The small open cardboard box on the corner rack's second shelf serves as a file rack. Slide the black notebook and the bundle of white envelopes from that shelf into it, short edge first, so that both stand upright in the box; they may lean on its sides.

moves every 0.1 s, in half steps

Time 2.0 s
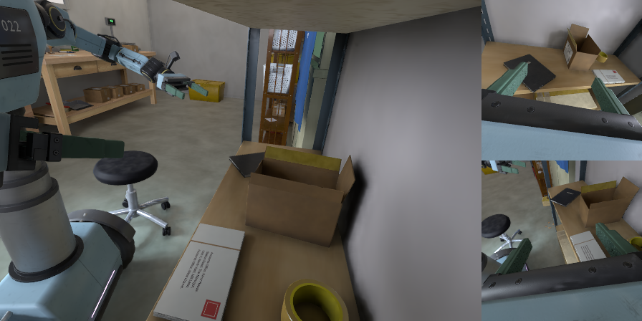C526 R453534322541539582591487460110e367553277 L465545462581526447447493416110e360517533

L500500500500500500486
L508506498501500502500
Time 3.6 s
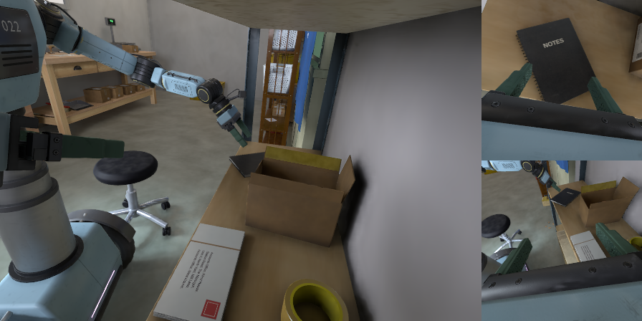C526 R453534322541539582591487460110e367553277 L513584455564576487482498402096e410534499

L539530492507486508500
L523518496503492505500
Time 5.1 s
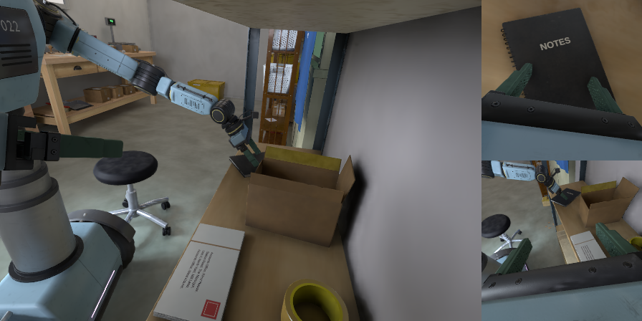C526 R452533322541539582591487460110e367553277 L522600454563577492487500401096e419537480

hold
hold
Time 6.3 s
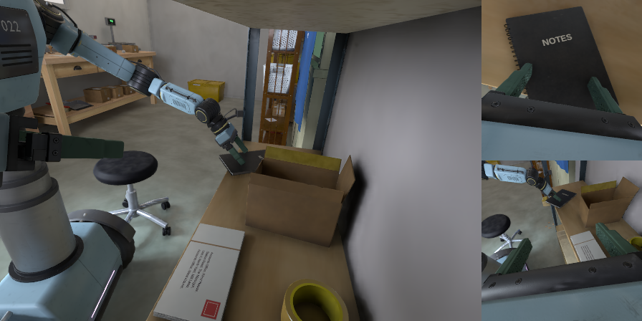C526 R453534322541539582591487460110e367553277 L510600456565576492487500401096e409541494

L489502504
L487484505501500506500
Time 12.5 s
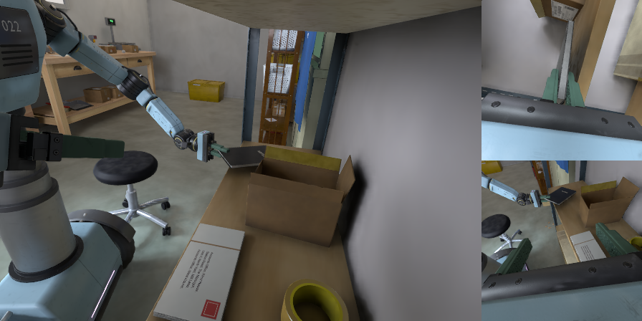C526 R453534322541539582591487460110e367553277 L494594454584500445497600495013e395547504

L494426464473496506500
L496428459468496508500
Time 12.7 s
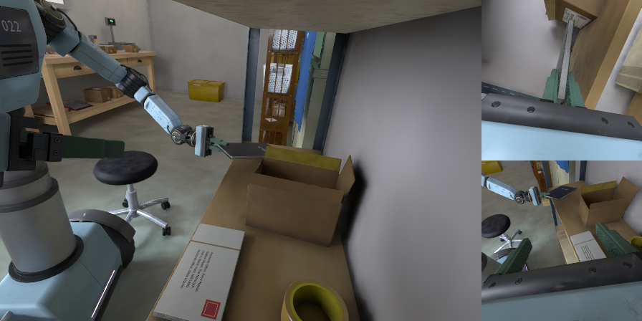C526 R453534322541539582591487460110e367553277 L494586450585498447493599485013e392546507

L496428456465496508500
L497428454464496509500
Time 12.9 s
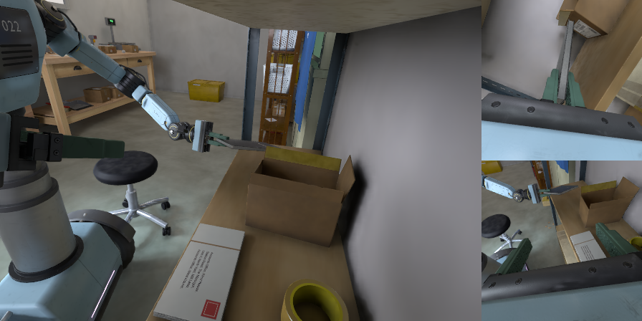C526 R453534322541539582591487460110e367553277 L493579445586495449489595471013e390546508

L494428453465496510500
L495426450465496510500
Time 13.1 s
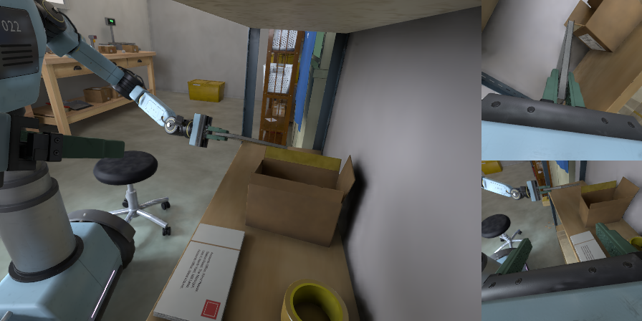C526 R453534323541539582591487460110e367553277 L493571440587493452484590459013e388548507

L494424448466496509500e487526480
L493420447466496509500e495522478
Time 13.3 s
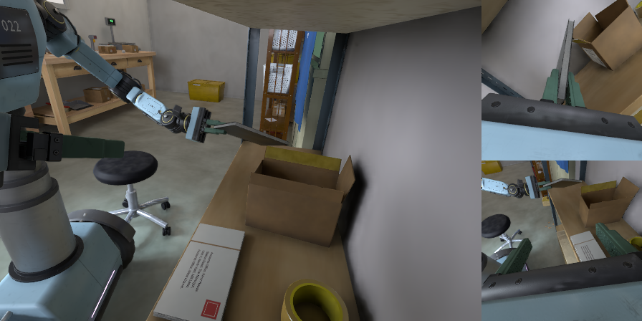C526 R453534322541539582591487460110e367553277 L492565436588492454482585450013e386552505

L492416445465494510500e511508483
L490414441466496512500e530492488
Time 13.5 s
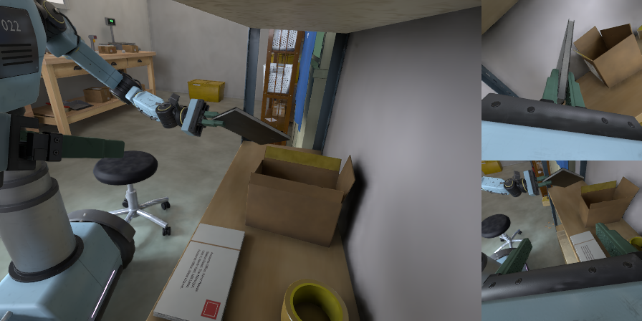C526 R453534322541539582591487460110e366553277 L492556430590490457479576439013e387552503

L490410437467498511500e542484488
L490410437467496511500
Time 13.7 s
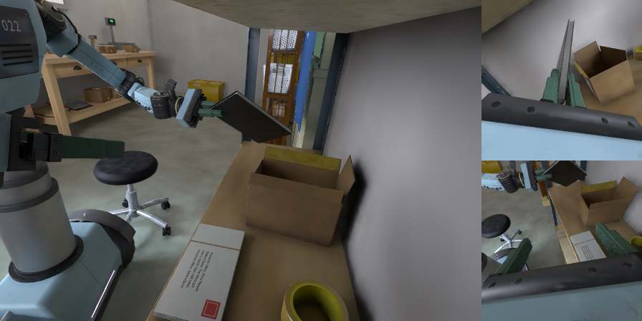C526 R453534322541539582591487460110e366553277 L490544421591490460475564427013e392550502

L490416437468496513500
L490420437469498515500
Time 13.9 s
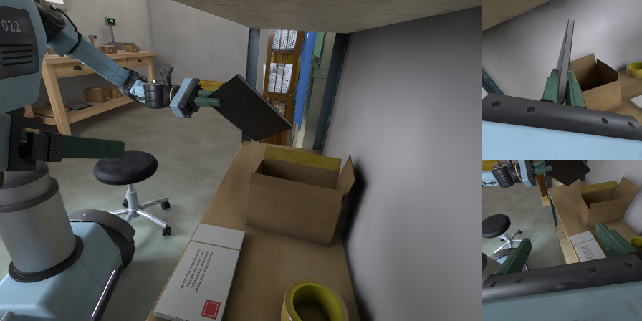C526 R453534322541539582591487460110e366553277 L489536414593492463472553420013e397549499

L497428440471500514500
L503436443471498514500
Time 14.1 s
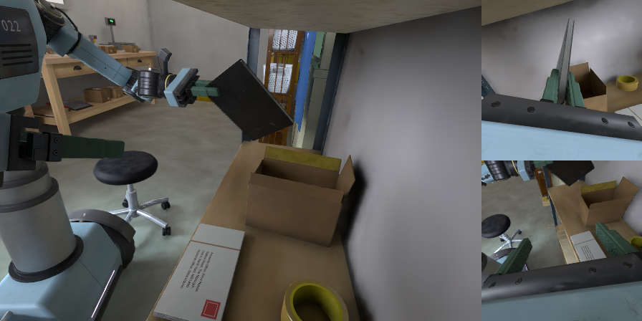C526 R453534322541539582591487460110e367553277 L489528408593495464470543415013e403547494

L510450451471498514500
L514464456472498515500
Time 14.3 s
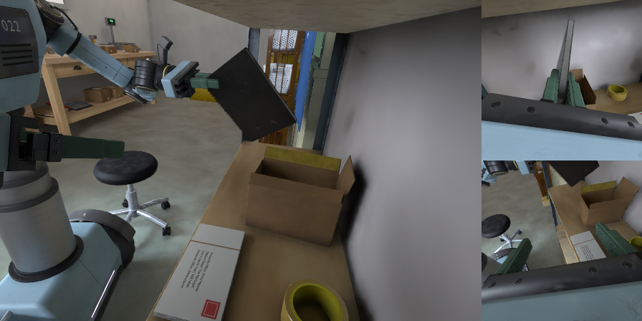C526 R453534322541539582591487460110e367553277 L490523403594497465468531410013e408547488

L521480463475498516500
L525490466476498518500
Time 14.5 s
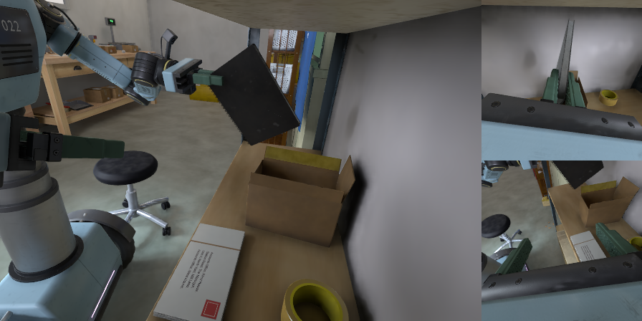C526 R453534322541539582591487460110e366553277 L492522399594500466467523408013e411547482

L529496470477498517500
L528500473479498516500
